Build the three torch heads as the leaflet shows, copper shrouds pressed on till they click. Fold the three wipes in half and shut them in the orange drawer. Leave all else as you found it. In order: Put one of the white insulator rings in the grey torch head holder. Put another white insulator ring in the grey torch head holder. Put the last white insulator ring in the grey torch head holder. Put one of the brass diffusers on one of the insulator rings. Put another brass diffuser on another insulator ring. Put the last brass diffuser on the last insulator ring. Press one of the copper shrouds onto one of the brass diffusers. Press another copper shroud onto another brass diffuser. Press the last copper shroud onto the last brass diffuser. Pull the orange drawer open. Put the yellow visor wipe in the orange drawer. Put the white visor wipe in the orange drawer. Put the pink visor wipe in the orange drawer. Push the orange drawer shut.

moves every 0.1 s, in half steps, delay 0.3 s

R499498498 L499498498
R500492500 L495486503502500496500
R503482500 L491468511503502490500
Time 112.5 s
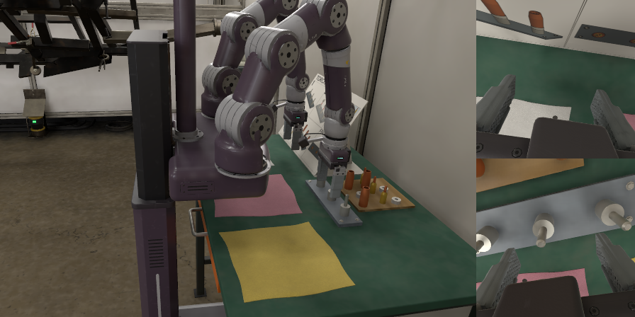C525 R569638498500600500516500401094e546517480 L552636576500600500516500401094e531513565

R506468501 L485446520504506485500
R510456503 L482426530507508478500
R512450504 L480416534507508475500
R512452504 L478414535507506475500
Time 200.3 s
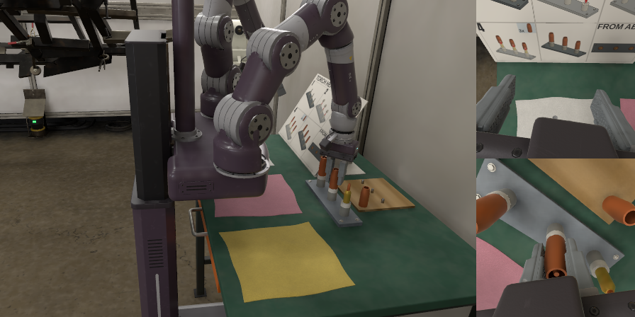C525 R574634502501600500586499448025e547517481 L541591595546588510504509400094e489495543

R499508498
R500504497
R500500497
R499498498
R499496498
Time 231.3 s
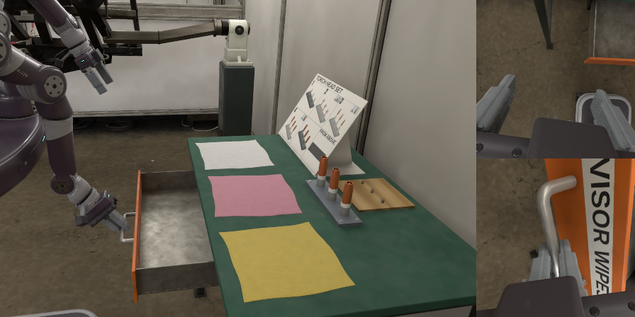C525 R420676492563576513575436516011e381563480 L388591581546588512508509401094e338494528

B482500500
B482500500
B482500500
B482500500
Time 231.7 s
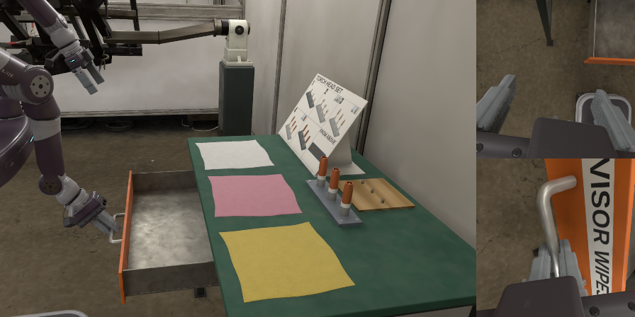C525 R412676491563576513575436516011e374563479 L380591580546588512508509401094e331494526

B482500500
B482500500
B482500500
B482500500
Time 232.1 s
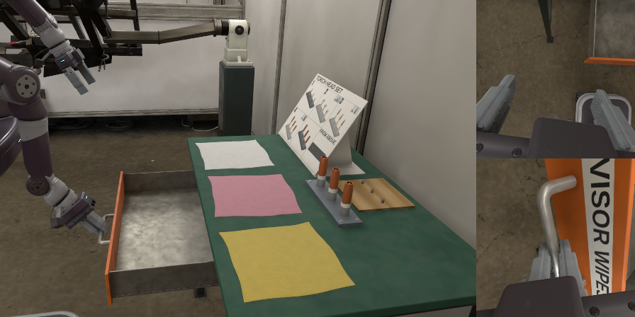C525 R406676490563576513575436516011e366563477 L374591579546588512508509401094e323494525

B483500500
B483500500
B483500500
B483500500
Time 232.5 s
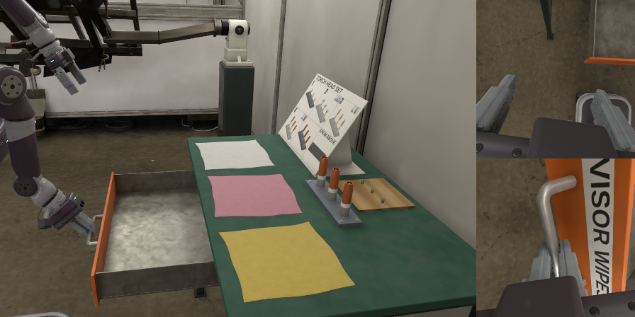C525 R397676488563576513575436516011e359563476 L365591577546588512508509401094e316494523

B484500500
B484500500
B485500500
B485500500
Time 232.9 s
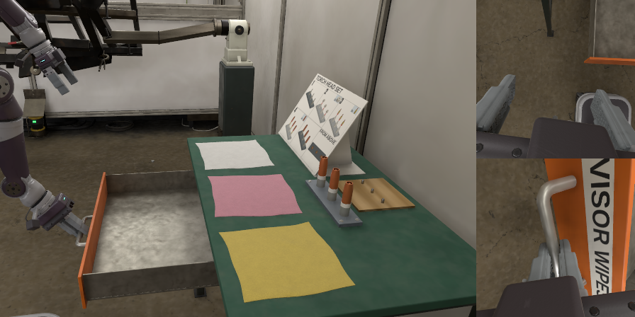C525 R390676487563576513575436516011e352563475 L358591575546588512508509401094e309494522

R490498497500500500500 B504500500
R481498494500500503500
hold
hold
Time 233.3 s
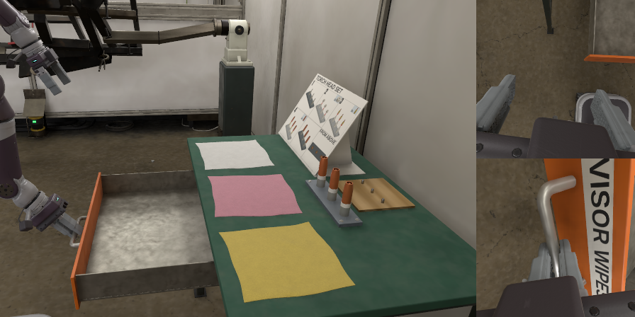C525 R388676486564575514574434515011e347563473 L353591574545588512508509401094e302494521

R496498498
hold
hold
hold
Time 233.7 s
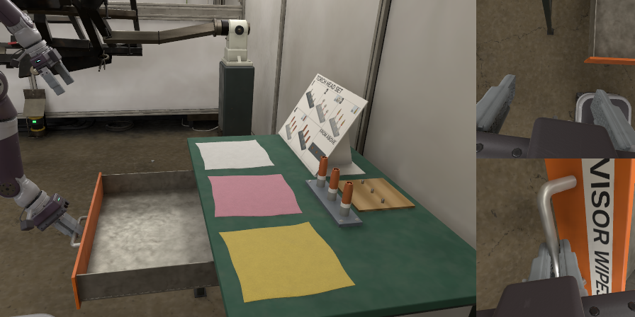C525 R388676486563576513575435516011e348563474 L355591575546588512508509401094e305494521

hold
hold
hold
hold
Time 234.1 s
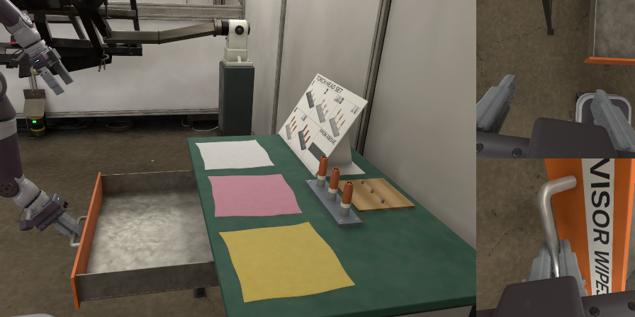C525 R388676486563576513575435516011e348563474 L355591575546588512508509401094e305494521

hold
hold
hold
R499498498500500500526
hold
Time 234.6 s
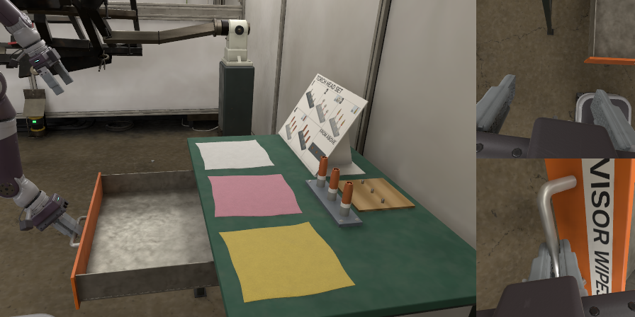C525 R387676486563576513575435516011e348563474 L355591575546588512508509401094e305494521

hold
hold
hold
hold
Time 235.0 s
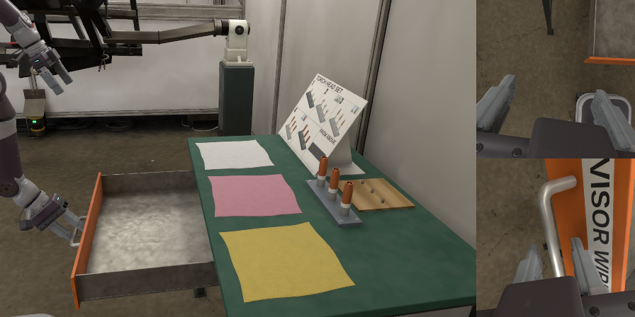C525 R387676486563576513575435516037e348563474 L355591575546588512508509401094e305494521

R495490496499500506500 L512506489502508503500
R489480495498500514500 L525514480505516507495
R485470493496502522500e504472492 L537522469505522511500e519496523
R486462490495502528504e515432482 L544528465506528513496e513498515
R489450488495502531500 L548532461508532514500
R495444482493500532504 L550532460508532514497
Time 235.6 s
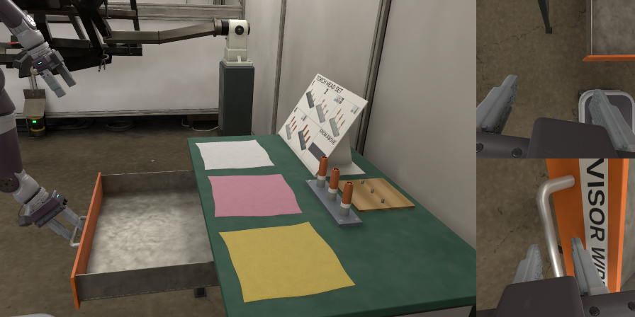C525 R386673486558580512579441517037e349559473 L359593572543590510500511401089e306495522

R499438481495500531500 L550530460508532514500
R501438480495500531504 L548532461508532514497
R503438480495500531500 L548530464509532513500
R509442481493502529500 L548528464508530511497
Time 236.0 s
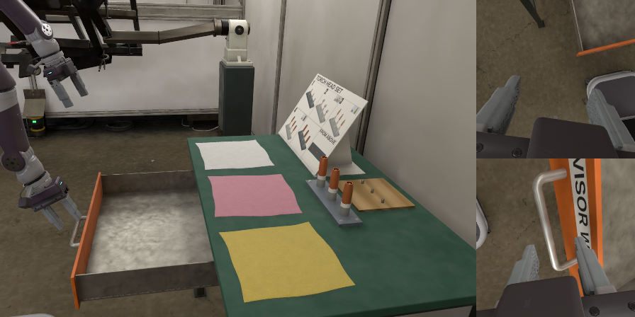C525 R384662483540591508590459519046e352544468 L369600564535593506476515404083e312496528

R523454484493500522500 L545526466505528511500
R534466486496500515500 L540524470505526511500
R534478489499500508500 L532520475504522509500
R519488492 L516510484503512505500
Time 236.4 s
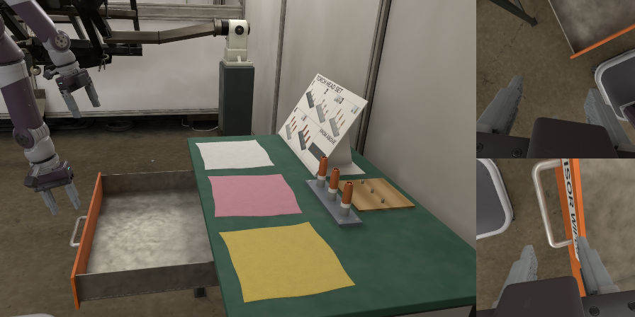C525 R385650479520598505596479519050e360528464 L379607557527596505454517413077e323498532

R504496495498500501500e501500494 L503500493e513496501
Re491504494 Le507494503
hold
Re493504493 Le501498502
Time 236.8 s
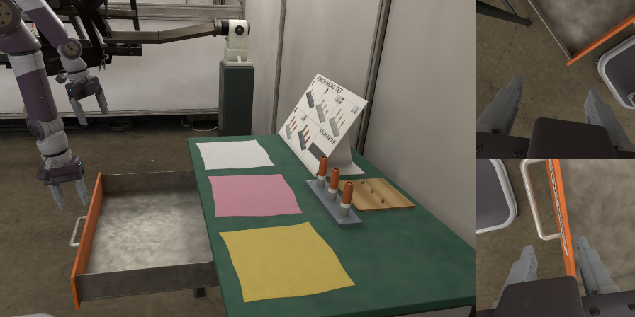C525 R391646478515599503597485520050e369522465 L385611553521598504442516420077e331500533

R499500498
Re489504491 Le500498500
hold
Re486506488 Le500498500
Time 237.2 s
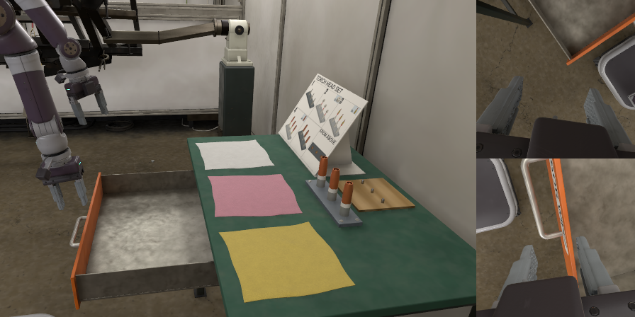C525 R391646478515599503597485520050e368522464 L385611553522598504443516420077e332499533

R512494496500498503503 L509504489501506502497
R539484492499498506500e534490493 L533518470502518506500
R562480488499498506503 L554530455502530510497e560528495
R574476487500498507500 L561536445502534513500
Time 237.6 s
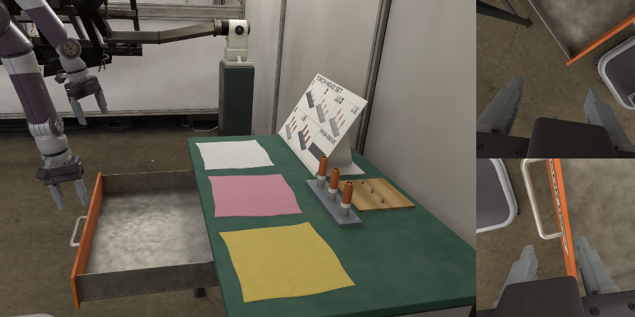C525 R391646478515599503597485520050e365523462 L385611553522598504442516420075e332499533

R571476487499498508500 L561536440501534512497
R570472488497496507500 L561532440501534509500
R570474488499496506503 L559534441501536509497
R570474488499498506500 L559536441501536509500
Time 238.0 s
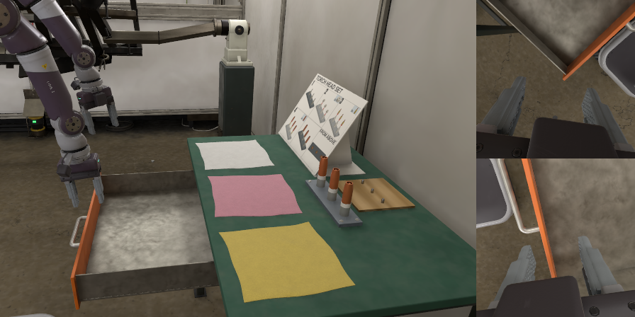C525 R405642476510600502597490521054e373522459 L396617543514599502426512434068e343504532

R572476488497498507500 L562536442500534510497
R572476488497498507500 L564536441500534510500
R565476488499498506500 L556532448501532509500
R548482491500498503500 L540524460500524507500
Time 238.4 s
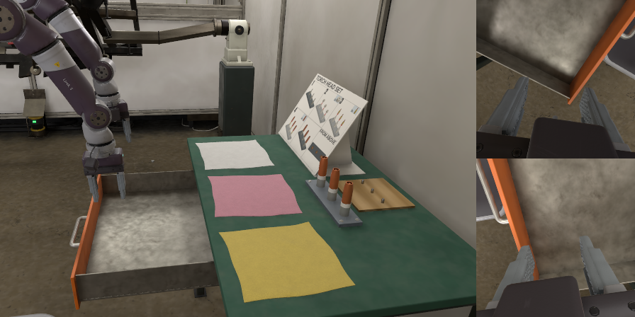C525 R420636473504600501597495523057e378523455 L408625531507600500411506455062e357513527

R530488494500500503503 L525512473500516503500
L511504488
R500496500
hold
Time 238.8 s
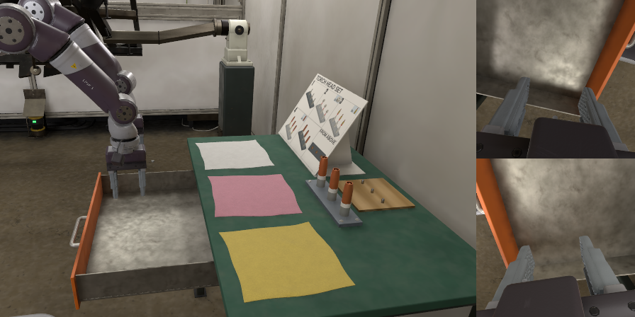C525 R432632471500600500597500525057e384528452 L419632521500600500404500473062e368524522

hold
hold
hold
hold
hold
